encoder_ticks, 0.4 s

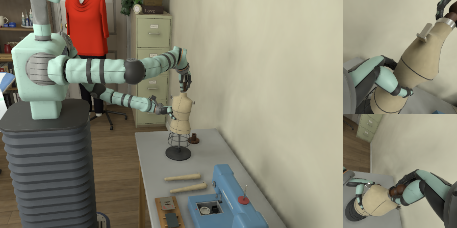R joints 87 33 -72 64 106 -64 20, 610 -25 378, 0 0 -100, 71 70 0, 20, tips 11 23 104, 18 58 106, 3 53 105. L joints 31 5 -26 63 38 -6 67, 604 -20 219, 36 -92 -17, -93 -37 -1, 56, tips 12 -5 104, 17 -74 105, 3 -74 105. Torso joints 404. Base. Camera 236 -1281 860, 22 87 -43, 97 -22 6
3035,2428,1232,2771,3255,1325,2281,20,11,23,104,18,58,106,3,53,105,2401,2107,1752,2770,2485,1979,2806,56,12,-5,104,17,-74,105,3,-74,105,404,0,0,2048

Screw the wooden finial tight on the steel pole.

3035,2428,1232,2772,3255,1325,2281,24,11,21,104,18,59,106,3,56,105,2400,2106,1754,2772,2486,1975,2807,42,14,-22,103,18,-61,105,4,-66,104,404,0,0,2048
